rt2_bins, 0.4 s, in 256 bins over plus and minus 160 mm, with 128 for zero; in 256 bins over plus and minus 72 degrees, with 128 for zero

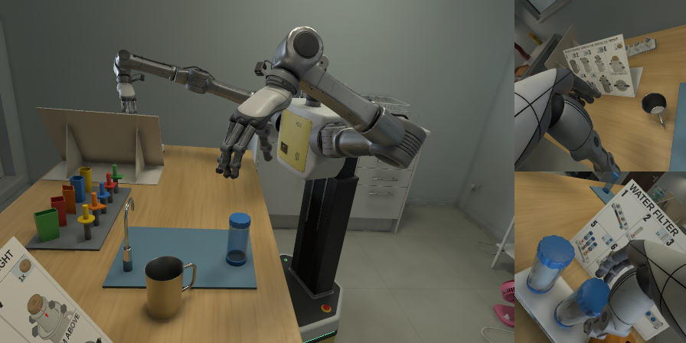R 699 -481 174, 1 0 -100, 0 100 0, 67, tips 12 9 134, 26 92 136, 7 92 136, -11 44 71. L 611 572 364, 0 0 -100, -91 -42 0, 104, tips 9 10 133, 25 -112 135, 6 -113 135, -11 -113 131. Base. Camera 881 1125 601, -44 -81 -39, -90 43 10

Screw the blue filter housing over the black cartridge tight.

0 127 128 128 128 128 128 92 128 128 128 128 128 128 128 128 128 128 128 128 127 127 129 128 128 128 0 128 128 128 128 128 128 128 128 128 128 128 128 128 128 128
